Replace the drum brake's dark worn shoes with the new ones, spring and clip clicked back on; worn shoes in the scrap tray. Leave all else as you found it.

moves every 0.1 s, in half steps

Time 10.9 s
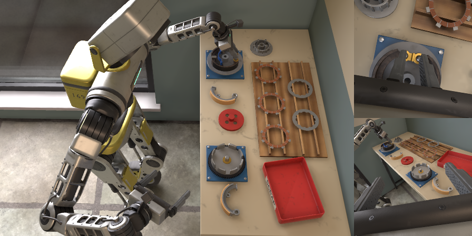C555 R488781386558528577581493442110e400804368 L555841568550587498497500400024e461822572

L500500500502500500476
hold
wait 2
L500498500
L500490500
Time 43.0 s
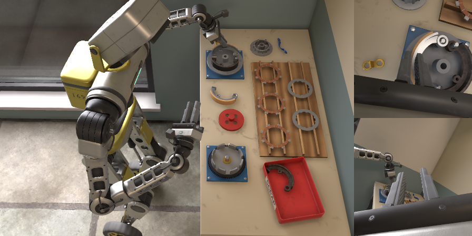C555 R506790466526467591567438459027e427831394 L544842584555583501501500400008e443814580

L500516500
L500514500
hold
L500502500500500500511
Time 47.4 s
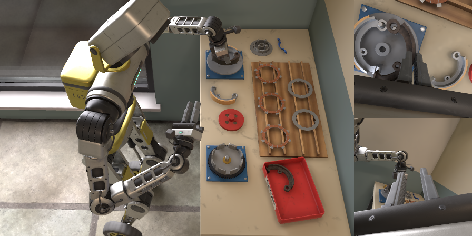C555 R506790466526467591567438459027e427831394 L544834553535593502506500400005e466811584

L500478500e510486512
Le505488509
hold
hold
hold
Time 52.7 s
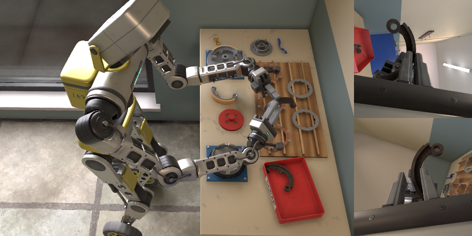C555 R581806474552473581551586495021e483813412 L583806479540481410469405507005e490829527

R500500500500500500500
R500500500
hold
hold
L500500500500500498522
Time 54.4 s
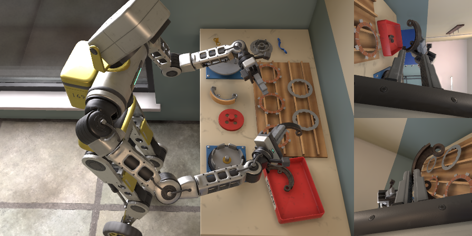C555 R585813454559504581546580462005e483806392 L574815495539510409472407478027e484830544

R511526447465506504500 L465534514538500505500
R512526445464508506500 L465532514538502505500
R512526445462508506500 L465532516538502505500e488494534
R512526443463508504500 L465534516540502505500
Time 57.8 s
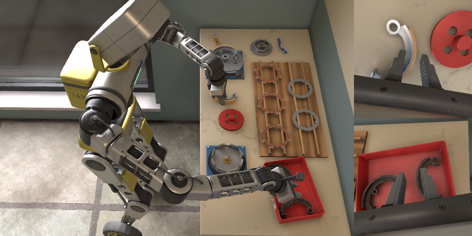C555 R595836404565574516523500403027e491777380 L538853514524597495479500402027e484815574

R500476500
L500500500
R500496500
hold
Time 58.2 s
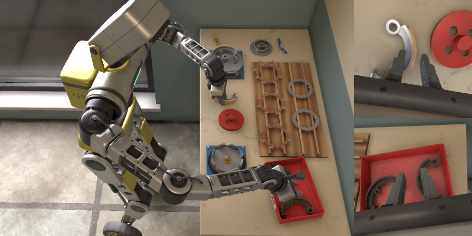C555 R595834404565574516523500403027e490776379 L539854514524597495479500402027e484815574

L500500500500500500473
hold
hold
hold
L500498500
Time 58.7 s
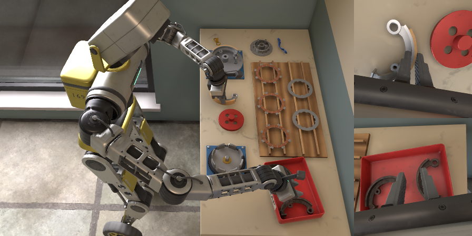C555 R595834404565574516523500403027e490776379 L539854514524597495479500402009e484815574

L500486500
L500472500
L500456500e527478511
L500446500e534470512
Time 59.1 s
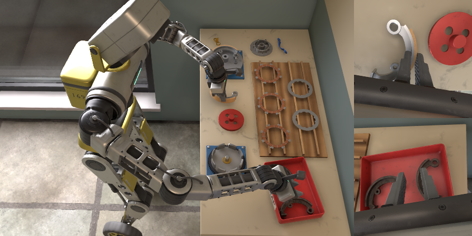C555 R595834404565574516523500403027e490776379 L539848514524597495479500402009e487813575

L500452500e527474509
L500468500e517482505
L500486500e510490504
hold
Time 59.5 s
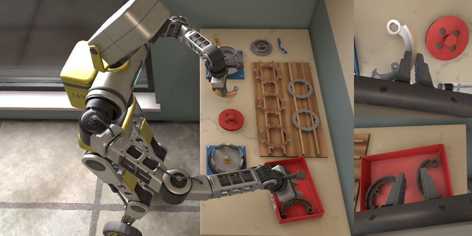C555 R595834404565574516523500403027e490776379 L539841514524597495479500402009e491809576

hold
R500492500 L502490513500496500500
R500484500 L505480527500492500500
R500480500 L509464550500486500500
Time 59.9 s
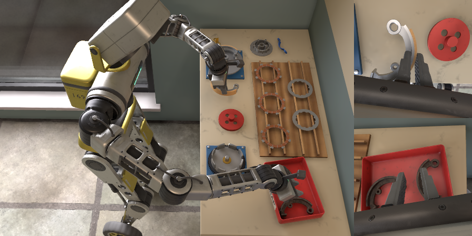C555 R595832404565574516524500403027e490775379 L539839516524597496482500402009e490807578

R500484500 L512452569500480500500
R500490500 L515452586500476500500
L518464595500474500500
L517488600500474500500e455450549
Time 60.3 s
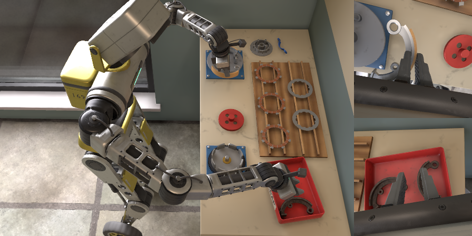C555 R595830404565574516523500403027e490774379 L542830534524597499499499400009e486796588

L517510598500474500500
L514528584500478500500
L512534561502482498500
L506534534502490498500
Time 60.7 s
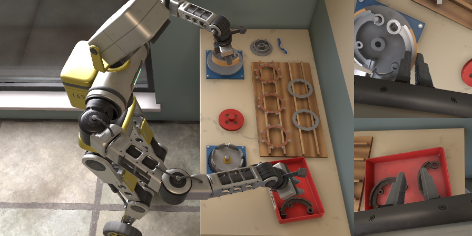C555 R595830404565574516524500403027e490774379 L545835551524597503515499401009e476791595

L502526511
L500514500
hold
hold
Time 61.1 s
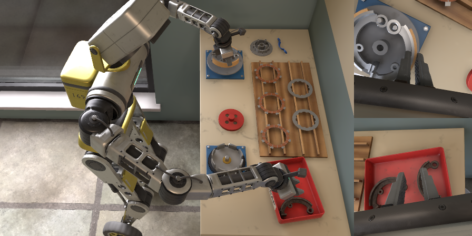C555 R595830404565574516523500403027e490774379 L546838553525597503517499401009e475792594

hold
L500504500
L500510500
L500516500
L500520500
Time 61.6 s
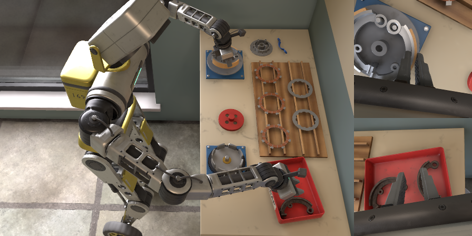C555 R595830404565574516523500403027e490774379 L546840553525597503517499401009e475793594

L498520500
L498518500
L500516500
L500514500
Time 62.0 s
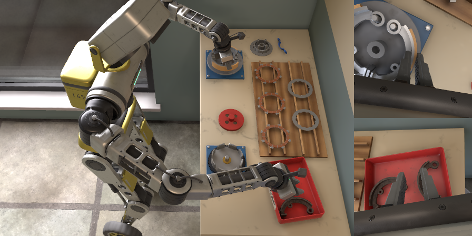C555 R595830404565574516523500403027e490774379 L546845553525597503517499401009e474794593

L500508500
L500502500500500500511
hold
hold
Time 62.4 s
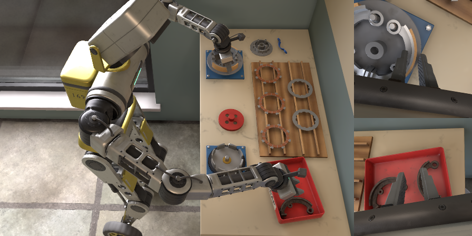C555 R595830404565574516523500403027e490774379 L546846553525597503517499401020e474795593

hold
L500484500
L504466503
L524448516501500494500
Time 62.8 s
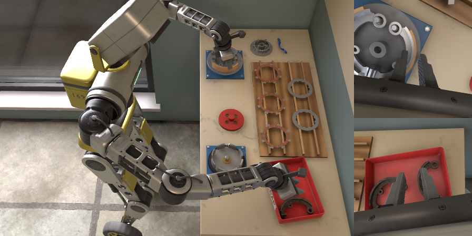C555 R595830404565574516523500403027e490774379 L546842553525597503517499401020e475793594

L549438531502498488500
L573446545505498483500
L588464556506496479540
L595486561504496476540
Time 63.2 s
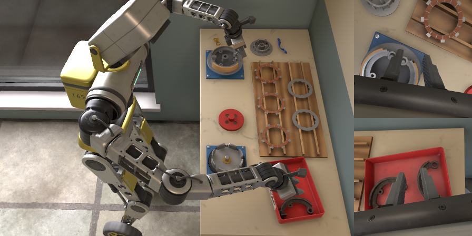C555 R595830404565574516523500403027e490774379 L563831564538592507519500402050e479789595

L597504562504496474540
L597516562506496475540
L595520559506498475529
L595522559506498475500
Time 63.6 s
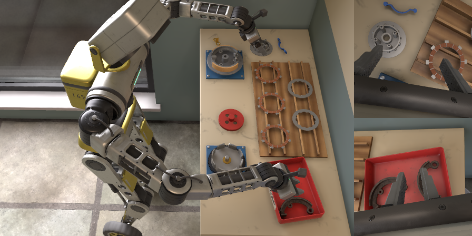C555 R595830404565574516523500403027e490774379 L583834577553584511521500402104e484793591

L595524559506496475500
L593528559506496475500
L588534556506498477500
L577542548506498479500
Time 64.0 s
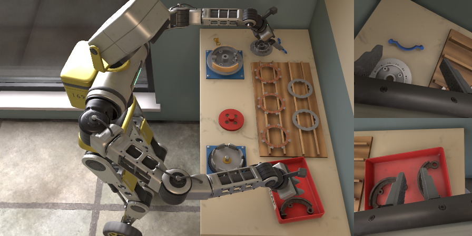C555 R595830404565574516523500403027e490774379 L603840589566573516523500403104e493799583

L562544539503498482500
L542536526502498488500
L526524515503498492500
hold
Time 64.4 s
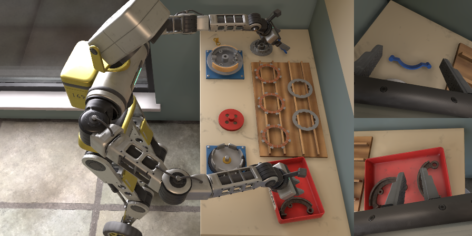C555 R595830404565574516523500403027e490774379 L611847594572567518525500403104e500801575

L504504501500500498500
hold
hold
L498514498
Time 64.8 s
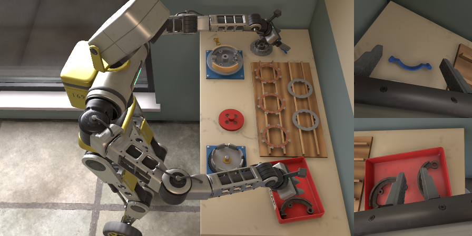C555 R595830404565574516523500403027e490774379 L611847594572567518524500403104e501802575

L498526498
L498530498
L500524500
L500516500
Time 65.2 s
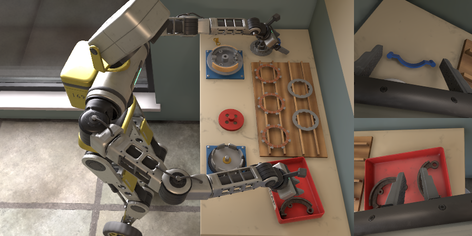C555 R595830404565574516523500403027e490774379 L611852594572567518524500403104e501803573

L500506500
hold
L500498500500500500460
L500500500500500500460
L500500500500500500460
hold
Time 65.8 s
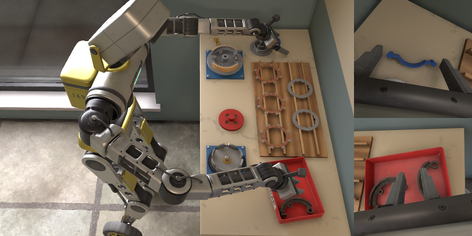C555 R595830404565574516523500403027e490774379 L611853594572567518524500403104e501803572

L500500500
hold
L500500500500500500460
L500500500500500500490
L500498500500500500490
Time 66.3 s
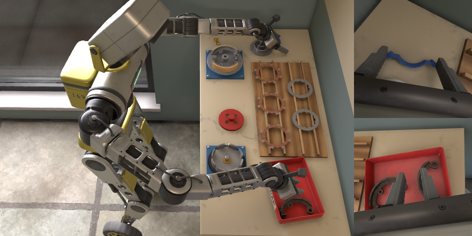C555 R595830404565574516523500403027e490774379 L611853594572567518524500403087e501803572

L500488500500500500490
L500472500
L500456500
L500446502
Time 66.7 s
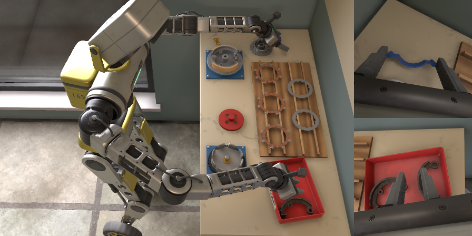C555 R595830404565574516523500403027e490774379 L611848594572567518524500403087e500802575

L500454500
L500470500
L500486500
hold
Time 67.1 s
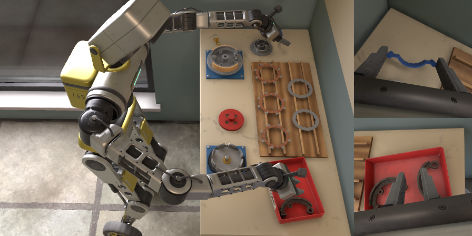C555 R595830404565574516523500403027e490774379 L611841594572567518524500403087e500800577

L500500500
hold
L498498500
L489490496500502502500
L475480492499502506500
L452468484498506512500e464490534
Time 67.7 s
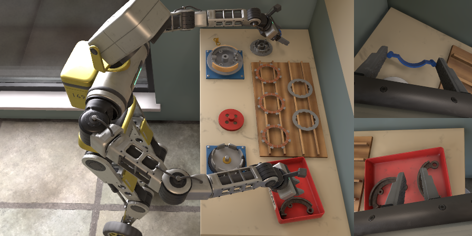C555 R595830404565574516523500403027e490774379 L608838593571568517524500403087e497799579

L431460474499508516500
L414462469499510520500
L403470465496510524500
L399476462496512526500
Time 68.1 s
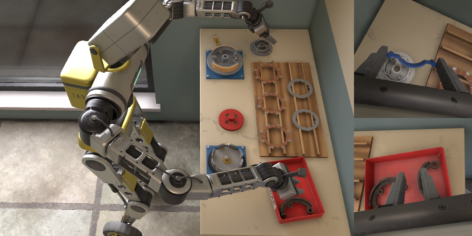C555 R595830404565574516524500403027e490774379 L591831587562578512517502402087e486793590

L399478462497512526500e448444544
L399480462497512526500e450458532
L397484460496512526500e452486518
L397490462496512526500
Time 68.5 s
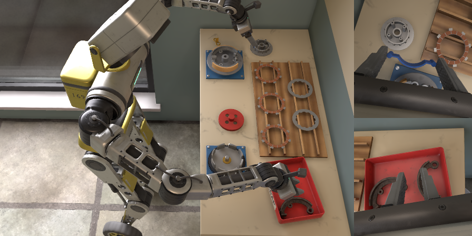C555 R595830404565574516523500403027e490774379 L569826579548588505508502400087e475785597

L397500464498512524500
L396516466498510524500
L402530467498510524500
L420540472497508520500
